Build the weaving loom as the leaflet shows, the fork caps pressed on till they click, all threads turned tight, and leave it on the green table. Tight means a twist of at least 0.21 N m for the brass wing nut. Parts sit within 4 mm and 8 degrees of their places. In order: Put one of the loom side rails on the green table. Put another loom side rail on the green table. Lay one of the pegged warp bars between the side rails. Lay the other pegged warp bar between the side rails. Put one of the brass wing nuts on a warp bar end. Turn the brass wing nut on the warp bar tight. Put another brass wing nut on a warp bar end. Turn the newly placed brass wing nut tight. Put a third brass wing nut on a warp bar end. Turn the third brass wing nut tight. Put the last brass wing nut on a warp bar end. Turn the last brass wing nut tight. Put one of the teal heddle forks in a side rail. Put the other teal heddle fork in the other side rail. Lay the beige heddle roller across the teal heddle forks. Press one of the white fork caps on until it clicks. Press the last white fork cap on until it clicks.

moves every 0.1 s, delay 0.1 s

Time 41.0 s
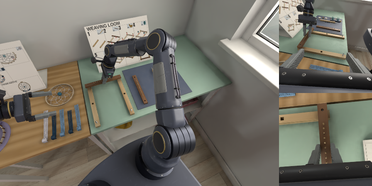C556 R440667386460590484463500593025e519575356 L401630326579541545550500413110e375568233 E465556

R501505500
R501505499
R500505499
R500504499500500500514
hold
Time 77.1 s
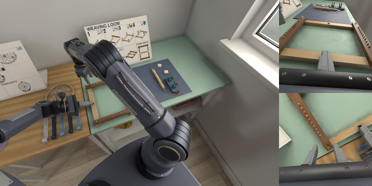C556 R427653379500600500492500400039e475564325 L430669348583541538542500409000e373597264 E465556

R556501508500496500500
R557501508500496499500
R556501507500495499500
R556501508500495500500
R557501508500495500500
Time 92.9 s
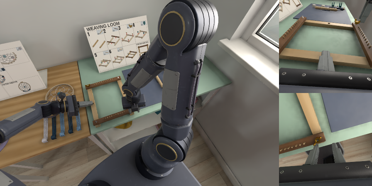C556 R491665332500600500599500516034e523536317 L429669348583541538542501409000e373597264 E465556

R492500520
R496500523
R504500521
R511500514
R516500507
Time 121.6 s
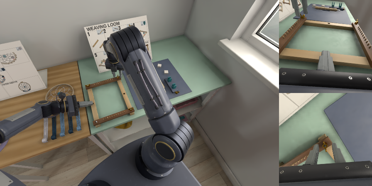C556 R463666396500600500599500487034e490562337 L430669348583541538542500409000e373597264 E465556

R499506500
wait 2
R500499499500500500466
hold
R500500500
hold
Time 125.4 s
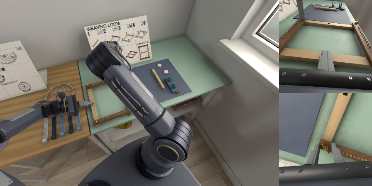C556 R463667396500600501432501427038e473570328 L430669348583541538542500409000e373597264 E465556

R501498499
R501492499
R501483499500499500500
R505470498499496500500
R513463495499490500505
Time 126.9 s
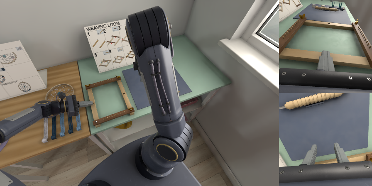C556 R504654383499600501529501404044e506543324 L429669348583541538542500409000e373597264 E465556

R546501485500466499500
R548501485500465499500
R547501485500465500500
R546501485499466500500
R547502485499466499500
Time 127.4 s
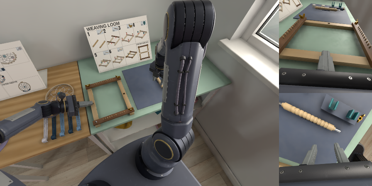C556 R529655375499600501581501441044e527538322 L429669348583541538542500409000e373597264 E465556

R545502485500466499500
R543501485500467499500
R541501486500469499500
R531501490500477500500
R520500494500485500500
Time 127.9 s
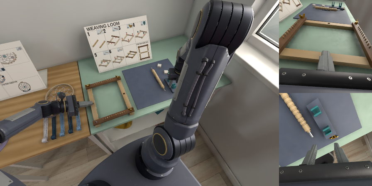C556 R553656368500600500600500499044e542538318 L429669348583542538542501409000e373597264 E465556

R509500497
R502500499500498499500
hold
hold
hold
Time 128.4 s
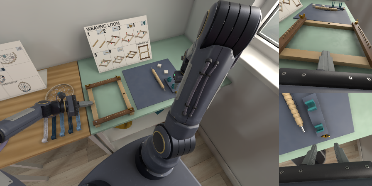C556 R559656366500600500599500512044e544538317 L429669348583542538542501409000e373597264 E465556

hold
hold
R499500500
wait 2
R500505501500500500497
R500512503
R500519504
R500524503
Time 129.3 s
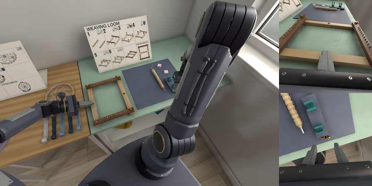C556 R559659367500600500599500512044e543539320 L429669348583542538542501409000e373597264 E465556

R499526502
R499524501500501500500
R499519500
R500514499
R500514499500500500460
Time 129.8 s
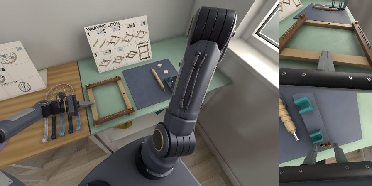C556 R559670368500600500599500512041e543545330 L429669348583542538542501409000e373597264 E465556

R500514499499500499500
hold
hold
hold
hold
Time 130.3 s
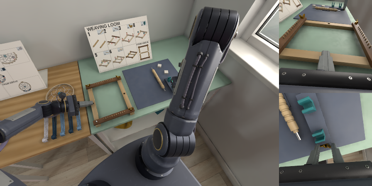C556 R558670368497600501599503512014e545545330 L430669348583541538542501409000e373597265 E465556

R501501501500500500500 L501500501500500500500
hold
hold
hold
hold
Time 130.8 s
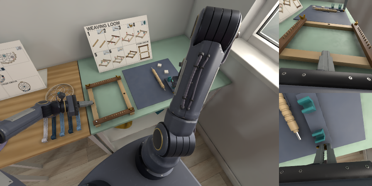C556 R558669368496600500599504512007e545545328 L430668348583540538541500409000e373598263 E465556

R501499499
hold
R500500499
hold
R500500499500500501535
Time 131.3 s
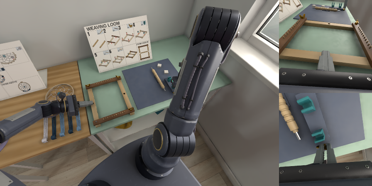C556 R558670367497600501599503512007e545545328 L430669348583541538542501409000e373597263 E465556

hold
hold
hold
hold
hold
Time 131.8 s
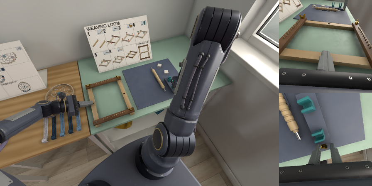C556 R558670367496600500599504512031e545545328 L430669348583541538542501409000e373597263 E465556

hold
hold
R500499499
R500494499500500499500
R501488499500500498500
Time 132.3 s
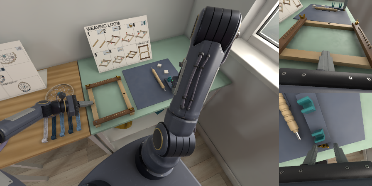C556 R558669367496600500599504512042e545544327 L430669348583541538542501409000e373597263 E465556

R502478499500500498500
R503470499500500497500
R503473499
R502482498
R501492498499501499500
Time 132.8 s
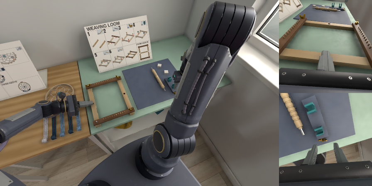C556 R559657367500600501599500512042e545538318 L430669348583541538542501409000e373597263 E465556

R500497499
R500499500500500500500
R501500499
hold
hold
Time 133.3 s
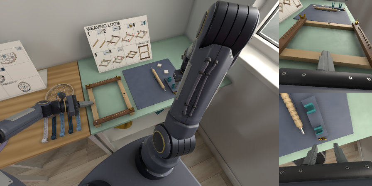C556 R560656367500600500599500511042e544538318 L430669348583541538542501409000e373597263 E465556

hold
R498500499500502500503
R496502500500504500500
R494508500500506500500
R493514500500507500500
R495519499500505500500
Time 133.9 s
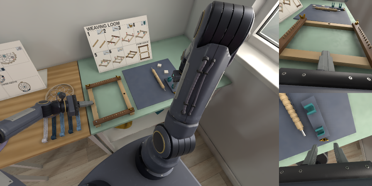C556 R558659368500600500600500505045e544539319 L430669348583541538542501409000e373597263 E465556

R497522499500503500500
R499523499
R500522499
R501518499
R501513499
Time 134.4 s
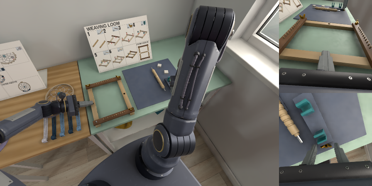C556 R556671367500600499600500501045e542544329 L430669348583541538542501409000e373597263 E465556

R500507499
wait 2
R500499499500500500460
R500499499500500500460
R500499500500500500460
hold
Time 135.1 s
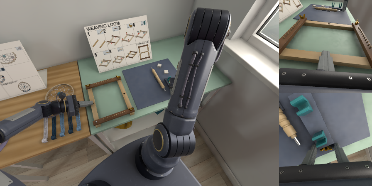C556 R556673367500600499600500501045e542547331 L430669348583541538542501409000e373597263 E465556

hold
R501499499501500500469
hold
hold
hold
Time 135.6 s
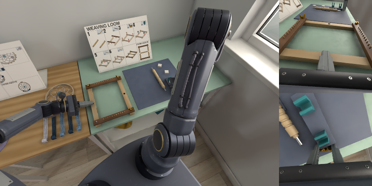C556 R556673368500600500600500501029e542546331 L430669348583541538542501409000e373597263 E465556

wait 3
R501492499 L499503499499500501500
R501482499 L498505498499500502500
R499467499 L497508497499500503500
R495457498500499500500 L496511496498500503500
R481462491499494500500 L495513496498499504500
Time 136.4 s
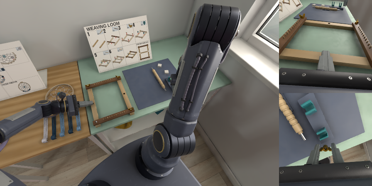C556 R556663368500600501600500501029e542542326 L430669348583542538541500409000e373597264 E465556

R465473484499489500500 L495515495
R454486480500487500500 L495516495
R450495478500486500500 L495516495497500504500
R447499477500485500500
R448499477500484501500
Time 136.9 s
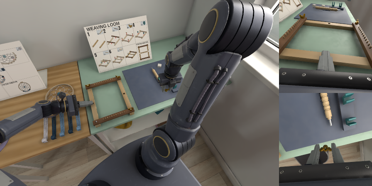C556 R532654358501600500597499525029e542534310 L429669348583542538542500409000e373597264 E465556

R448499478500484501500
R447499477499485500500
R448499477499485500500
R448499477500485501500
R448499477500485501500
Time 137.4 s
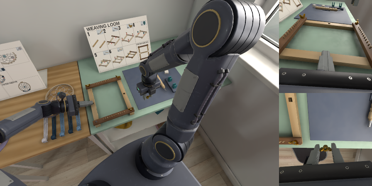C556 R505654346500600500586500551029e536533309 L429669348583541538542500409000e373597264 E465556

R448499477500485500500
R449499478500485500500
R449499478499485501500
R449499478499485501500
R448499478500484501500
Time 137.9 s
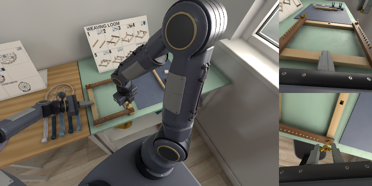C556 R478654334500600500568500573029e521534312 L430669348583541538542500409000e373597264 E465556

R447499477500484501500
R449500477500485501500
R449500478500485501500e464508495
R449501478500485500500e463510495
R456508480500487500500e464512498
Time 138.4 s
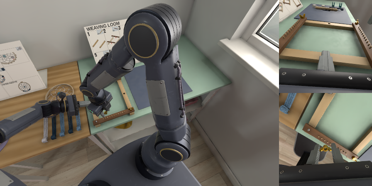C556 R453653323500600500547500588029e506536311 L430669348583541538542500409000e373597264 E465556

R466516485500490501500
R480519491500494501500
R492517497
R499510499
hold
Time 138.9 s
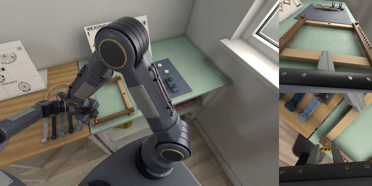C556 R440662317500600500536500593029e491543311 L430669348583541538542500409000e373597264 E465556

hold
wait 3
R500504501
R500509502
R500511502
R500509500
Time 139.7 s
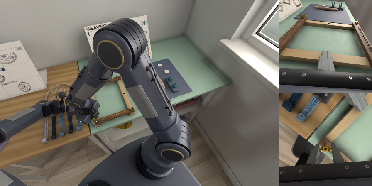C556 R441664318500600500536500593029e488544312 L430669348583541538542500409000e373597264 E465556

R501506499
hold
hold
R500500500500523499500
R501500500500546499500
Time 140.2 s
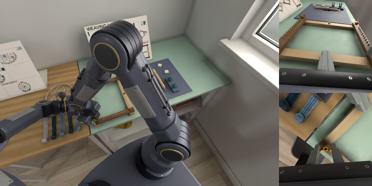C556 R441666318500600500536500593029e487545312 L430669348583541538542500409000e373597264 E465556

R501500500500555500500
R501501500501556500500
R501501500500556500500
R501501500500555500500
R501501500500556499500
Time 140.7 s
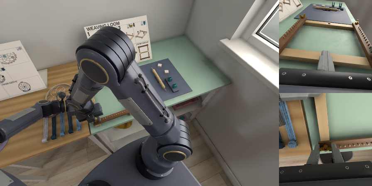C556 R441666318500600500597500526029e483544302 L430669348583541538542500409000e373597264 E465556

R501501500501556500500
R501501500501555500500
R501501500500552499510
R500501500500533500500
hold
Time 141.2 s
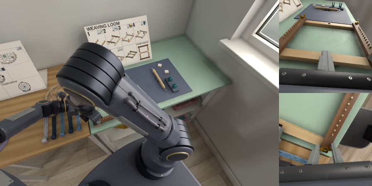C556 R441666318501600499572499431029e478545290 L430669348583541538542500409000e373597264 E465556

hold
R501499500500496499500
R500499500500478500500
R500500500500459500500
R500500500500449500500
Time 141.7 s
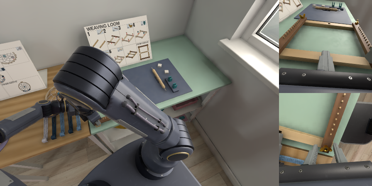C556 R441667318501600500579499439039e479545293 L430669348583541538542500409000e373597264 E465556

R499499500500447500500
R499500500500447500500
R500500499500448500500
R500500499500447500500
R500500499500451500500
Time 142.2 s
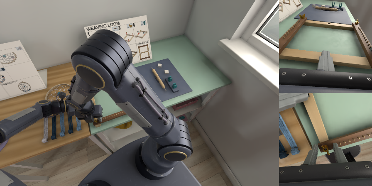C556 R441667318501600500597499523039e482544301 L430669348583541538542500409000e373597264 E465556

R500499500500469500500
R500499500
hold
hold
hold
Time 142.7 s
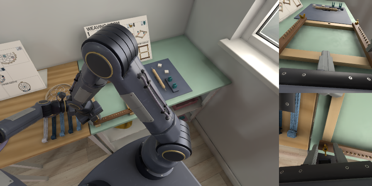C556 R441666318500600501576499565039e485544307 L430669348583541538542500409000e373597264 E465556

hold
R501500499
hold
hold
hold
R500500499500500500495
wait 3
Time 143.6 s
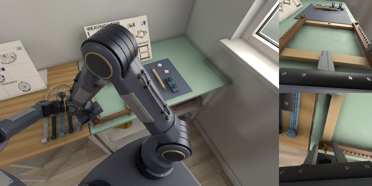C556 R441667318500600501577499564039e485544306 L430669348583541538542500409000e373597264 E465556

hold
hold
R500497499
R498492497499500500500
R500491492
R505495486
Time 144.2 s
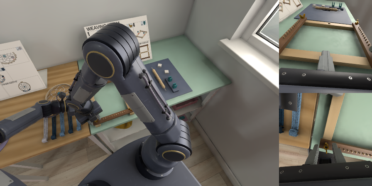C556 R440665317500600500577500564034e485544306 L430669348583541538542500409000e373597264 E465556

R505499482
R498500483
R491500486
R485500489
R482500496
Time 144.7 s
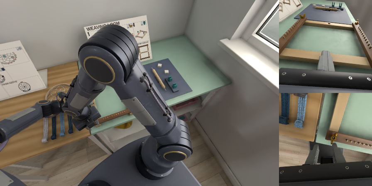C556 R438664309501600500577500564035e484543301 L430669348583541538542500409000e373597264 E465556

R482500505
R484500513
R486500517
R493500519500499501500
R502500518
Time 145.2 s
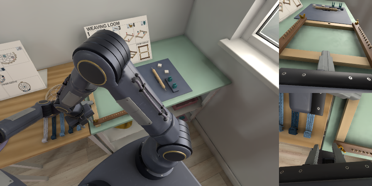C556 R431664315500600499576500565034e481546305 L430669348583541538542500409000e373597264 E465556

R510500515
R515500511
R518500504
R519500495
R518500486
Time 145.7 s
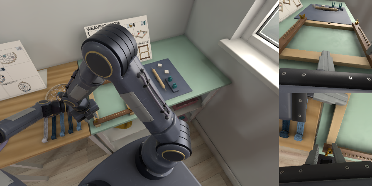C556 R437664319500600499576501565034e484545307 L430669348583541538542500409000e373597264 E465556

R515500481
R508499480
R498499482
R490500485
R485500489
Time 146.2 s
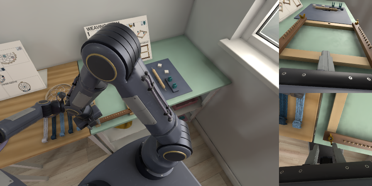C556 R441664311500600500576500565035e486542303 L430669348583541538542500409000e373597264 E465556

R482500496
R482500505
R484500512
R486500517
R493500519
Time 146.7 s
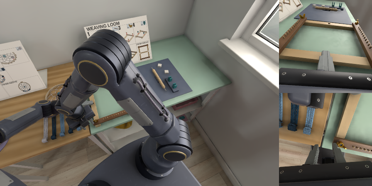C556 R432664312500600500576500565034e481545302 L430669348583541538542500409000e373597264 E465556

R502500518
R510500516
R515500511
R517500503
R519500494
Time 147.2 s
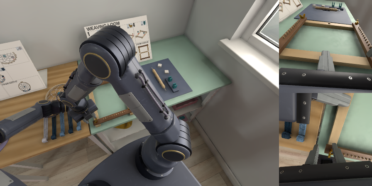C556 R435664320500600499576501565034e483546307 L430669348583541538542500409000e373597264 E465556

R518500487
R514500482
R507500480
R498500481
R491500485
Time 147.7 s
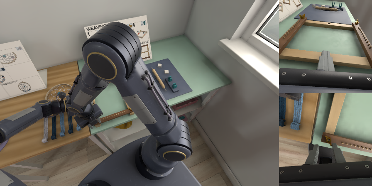C556 R442664312500600500576500565035e486542304 L430669348583541538542500409000e373597264 E465556

R485499489
R482499496
R482500505
R484500513
R486500518
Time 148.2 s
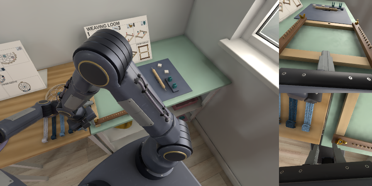C556 R433664311501600500576500565034e481545303 L430669348583541538542500409000e373597264 E465556

R492500519
R502500517
R510500515
R515500511
R518500504
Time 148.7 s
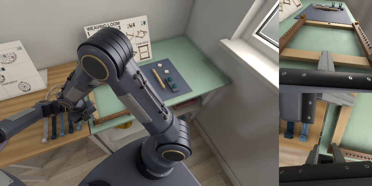C556 R434664319500600499576501565034e482546307 L430669348583541538542500409000e373597264 E465556

R520500495
R518500487
R514500482
R507500480
R498500481
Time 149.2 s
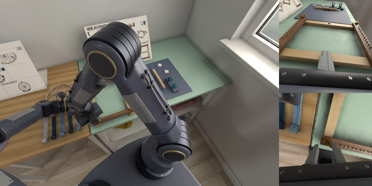C556 R442665314500600500576500565035e486543305 L430669348583541538542500409000e373597264 E465556

R491500484
R485500489
R482499496
R482500504
R484500512
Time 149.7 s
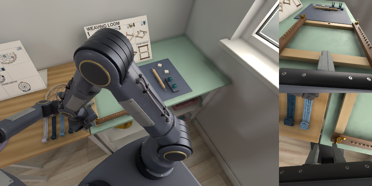C556 R436665309500600500576500565035e483544301 L430669348583541538542500409000e373597264 E465556

R486500517
R492500520
R500500519
R503498516
R502497512
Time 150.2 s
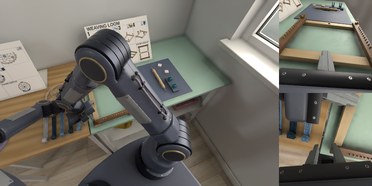C556 R432664319500600499576500565034e481547307 L430669348583541538542500409000e373597264 E465556

R504495507
R512493506
R520493501
R523498491
R518501487
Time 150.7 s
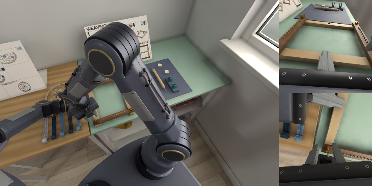C556 R438662321500600500576500565034e486544308 L430669348583541538542500409000e373597264 E465556

R508500492
hold
R500500499
hold
R500503500
R500507500
